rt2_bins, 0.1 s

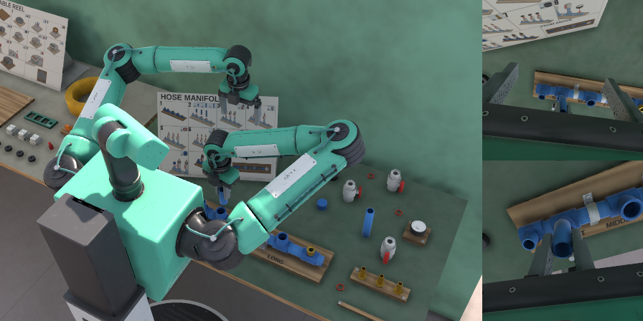R 355 -75 143, 0 1 -100, -17 -99 -1, 24. L 545 -40 304, 0 0 -100, 0 -100 0, 110. Base. Camera -578 -731 1443, 59 37 -71, 49 -87 -5

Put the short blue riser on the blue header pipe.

0 124 129 125 128 128 128 255 128 128 128 128 128 128 0 128 128 128
